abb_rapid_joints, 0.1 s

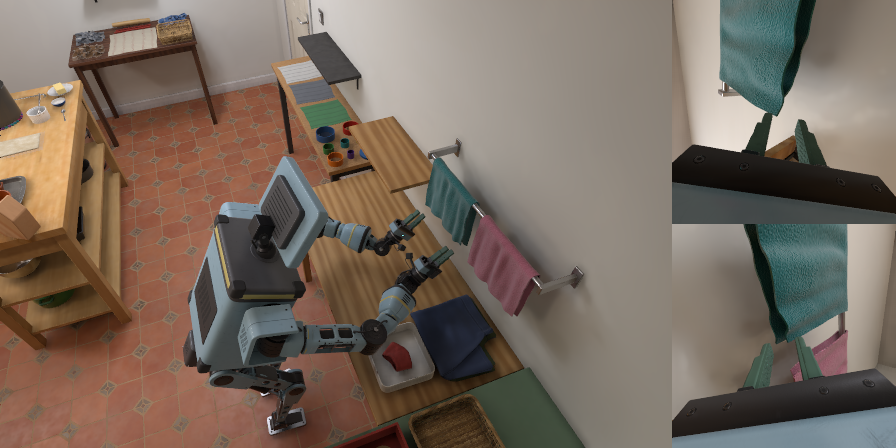R joints 97 14 -84 58 -72 -65 40, 770 -115 1072, 76 -1 64, -64 1 76, 32. L joints 91 12 -75 56 -81 -62 40, 767 107 1057, 76 0 65, 65 0 -76, 33. Torso joints 388. Base. Camera 81 -964 2349, 20 65 -73, 94 -33 -4
T_ROB_R: MoveAbsJ [96.9,14.0,-83.6,58.0,-71.7,-65.2,39.9], vmax, fine, tool0;
T_ROB_R: g_MoveTo 32.0;
T_ROB_L: MoveAbsJ [91.4,11.9,-74.8,56.2,-81.1,-61.6,40.3], vmax, fine, tool0;
T_ROB_L: g_MoveTo 33.1;
Set_torso [387.8];
Set_base [0.0,0.0,0.0];

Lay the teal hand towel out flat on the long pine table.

T_ROB_R: MoveAbsJ [98.3,13.4,-84.1,56.0,-70.6,-63.9,40.7], vmax, fine, tool0;
T_ROB_L: MoveAbsJ [92.8,10.4,-74.7,53.1,-81.2,-60.5,41.7], vmax, fine, tool0;
T_ROB_L: g_MoveTo 35.1;
Set_base [0.0,-0.1,0.0];
